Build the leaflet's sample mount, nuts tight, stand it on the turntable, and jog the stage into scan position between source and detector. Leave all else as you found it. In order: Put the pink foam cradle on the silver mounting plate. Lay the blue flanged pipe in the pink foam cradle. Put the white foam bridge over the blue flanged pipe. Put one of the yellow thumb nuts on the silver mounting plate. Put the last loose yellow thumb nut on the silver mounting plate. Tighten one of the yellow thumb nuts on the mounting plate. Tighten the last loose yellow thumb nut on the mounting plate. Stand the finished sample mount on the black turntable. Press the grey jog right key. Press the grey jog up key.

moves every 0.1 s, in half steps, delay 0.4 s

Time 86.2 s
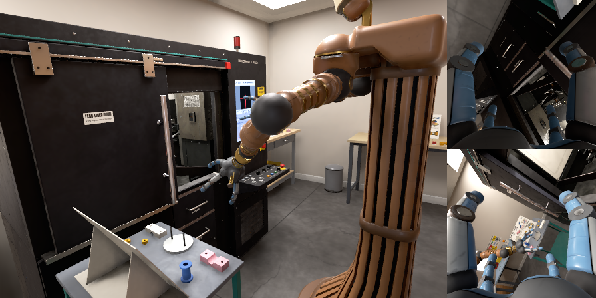C513 R537536638409510459524592470195t500390679i609500679m500609679r390500679e701517694 L490610541453571553425500433195t500610679i610500679m500390679r390500679e532515410

R491560508465534473500e468538493
R498564502467532472500
R508568498469532472500
R515570493471530469500
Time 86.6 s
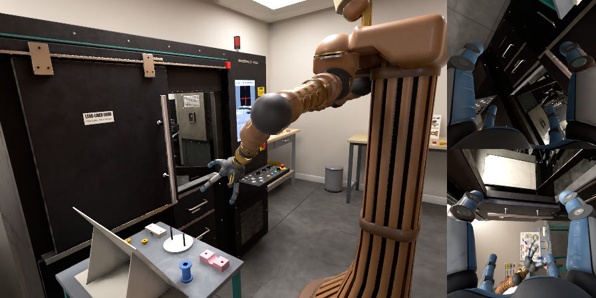C513 R532549645404519482526572435195t500390679i609500679m500609679r390500679e697525693 L490610541453571553425500433195t500610679i610500679m500390679r390500679e532515410

R522570487475528469500
R527570484477526470500e472528492
R531568481477524470500e473532489
R536564478479522470500e472524492
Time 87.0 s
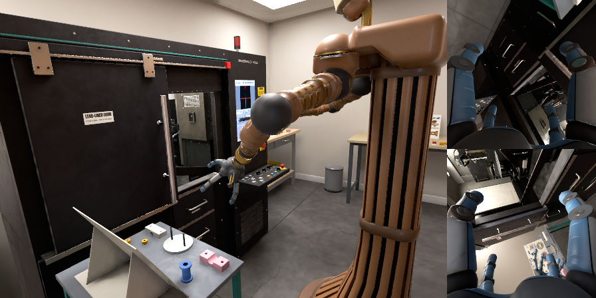C513 R532564646407536498520547414195t500390679i609500679m500609679r390500679e691533691 L490610541453571553425500433195t500610679i610500679m500390679r390500679e532515410

R540560477483520471500e472520492
R542556477486520472500e472518492
R544552474488518472500e472518492
R545548474488516472500e476516493
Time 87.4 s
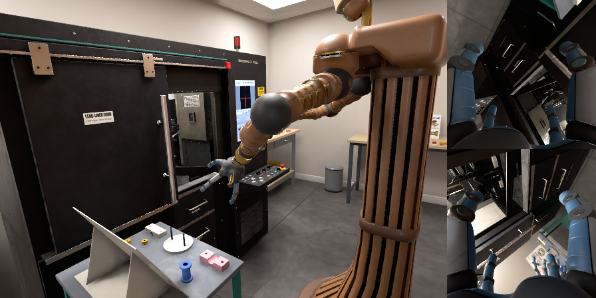C513 R538581642417556506511526404195t500390679i609500679m500609679r390500679e687540689 L490610541453571553425500433195t500610679i610500679m500390679r390500679e532515410

R546542476490514473500e478514494
R544536476493512477500e478514494
R542532477493510479500e480512494
R538528479494510481500e482510494
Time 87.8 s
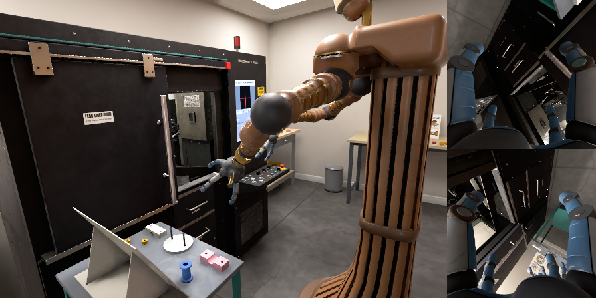C513 R549595636434574510500513401195t500390679i609500679m500609679r390500679e683545687 L490610541453571553425500433195t500610679i610500679m500390679r390500679e532515410

R537522482496508482500e484510493
R533518485497506484500e487510495
R528514488497506486500e487506497
R523510491497504488500e487504497
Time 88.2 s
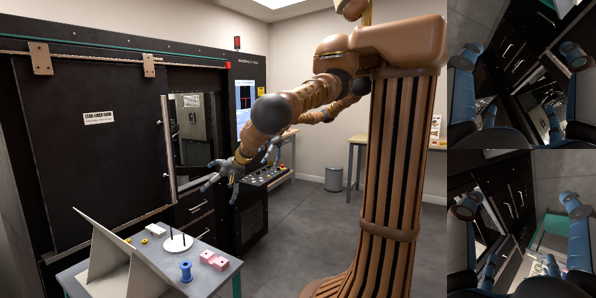C513 R558603631447584510493508401195t500390679i609500679m500609679r390500679e680548685 L490610541453571553425500433195t500610679i610500679m500390679r390500679e532515410

R519508492498502492500
R515506495499502494500
hold
R504500499
